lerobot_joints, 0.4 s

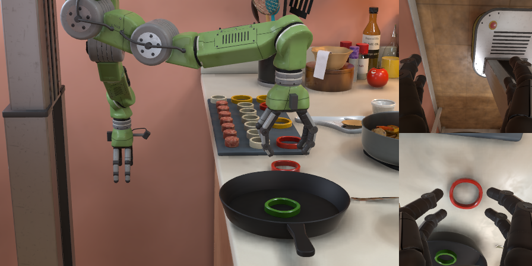R joints 17 -8 68 42 45 -126 21, 509 -328 970, 0 0 -100, 99 11 0, 64, tips 19 -41 147, 18 40 147, -18 40 147, -18 -40 147. L joints 87 -50 35 69 17 -63 21, 86 283 679, 0 0 -100, 0 -100 0, 126, tips 18 74 147, 18 -74 147, -18 -74 147, -18 74 147. Torso joints 831. Base. Camera 259 -1703 1455, 4 95 -31, 100 -4 0
{"right_j1.pos": 16.9, "right_j2.pos": -7.9, "right_j3.pos": 67.6, "right_j4.pos": 41.7, "right_j5.pos": 44.7, "right_j6.pos": -126.3, "right_j7.pos": 21.3, "right_grip.pos": 51, "right_thumb_x.pos": 18.6, "right_thumb_y.pos": -40.6, "right_thumb_z.pos": 147.0, "right_index_x.pos": 18.4, "right_index_y.pos": 39.8, "right_index_z.pos": 146.9, "right_middle_x.pos": -18.4, "right_middle_y.pos": 39.9, "right_middle_z.pos": 146.9, "right_ring_x.pos": -18.4, "right_ring_y.pos": -39.9, "right_ring_z.pos": 146.8, "left_j1.pos": 86.5, "left_j2.pos": -50.4, "left_j3.pos": 35.0, "left_j4.pos": 69.4, "left_j5.pos": 17.1, "left_j6.pos": -63.2, "left_j7.pos": 20.5, "left_grip.pos": 100, "left_thumb_x.pos": 18.4, "left_thumb_y.pos": 74.0, "left_thumb_z.pos": 146.6, "left_index_x.pos": 18.4, "left_index_y.pos": -74.1, "left_index_z.pos": 146.5, "left_middle_x.pos": -18.4, "left_middle_y.pos": -74.1, "left_middle_z.pos": 146.5, "left_ring_x.pos": -18.4, "left_ring_y.pos": 74.0, "left_ring_z.pos": 146.6, "t1.pos": 831.3, "forward.pos": 0.0, "left.pos": 0.0, "turn_left.pos": 0.0}

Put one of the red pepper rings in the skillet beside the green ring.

{"right_j1.pos": 17.0, "right_j2.pos": -7.1, "right_j3.pos": 65.5, "right_j4.pos": 41.7, "right_j5.pos": 43.4, "right_j6.pos": -124.2, "right_j7.pos": 19.9, "right_grip.pos": 52, "right_thumb_x.pos": 18.6, "right_thumb_y.pos": -40.9, "right_thumb_z.pos": 147.0, "right_index_x.pos": 18.4, "right_index_y.pos": 40.2, "right_index_z.pos": 146.9, "right_middle_x.pos": -18.4, "right_middle_y.pos": 40.3, "right_middle_z.pos": 146.9, "right_ring_x.pos": -18.4, "right_ring_y.pos": -40.2, "right_ring_z.pos": 146.8, "left_j1.pos": 86.4, "left_j2.pos": -50.4, "left_j3.pos": 35.0, "left_j4.pos": 69.4, "left_j5.pos": 17.0, "left_j6.pos": -63.2, "left_j7.pos": 20.7, "left_grip.pos": 100, "left_thumb_x.pos": 18.4, "left_thumb_y.pos": 74.0, "left_thumb_z.pos": 146.6, "left_index_x.pos": 18.4, "left_index_y.pos": -74.1, "left_index_z.pos": 146.5, "left_middle_x.pos": -18.4, "left_middle_y.pos": -74.1, "left_middle_z.pos": 146.5, "left_ring_x.pos": -18.4, "left_ring_y.pos": 74.1, "left_ring_z.pos": 146.5, "t1.pos": 831.3, "forward.pos": 0.0, "left.pos": 0.0, "turn_left.pos": 0.0}
